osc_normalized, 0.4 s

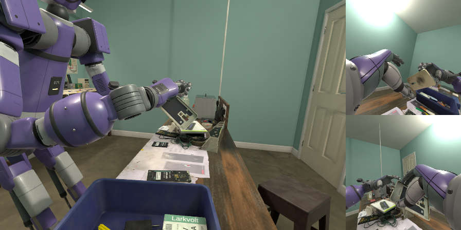R 476 -6 262, -4 90 -44, 65 36 67, 56, tips 14 11 124, 24 81 125, 7 84 125, -10 42 56. L 493 131 263, 7 -93 -37, -77 19 -61, 92, tips 15 7 124, 24 -101 125, 6 -101 125, -10 -40 66. Base. Camera 598 -627 329, -15 97 -20, 99 16 5

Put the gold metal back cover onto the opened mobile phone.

[-0.031, -0.208, 0.197, 0.438, 0.058, -0.064, 0.14, 0.000, 0.000, 0.000, 0.000, 0.000, 0.000, 0.000, 0.000, 0.000, 0.000, 0.000, 0.000, 0.017, -0.170, 0.087, -0.382, -0.085, -0.086, -0.92, 0.000, 0.000, 0.000, 0.000, 0.000, 0.000, 0.000, 0.000, 0.000, 0.000, 0.000, 0.000, 0.000, 0.000, 0.000]
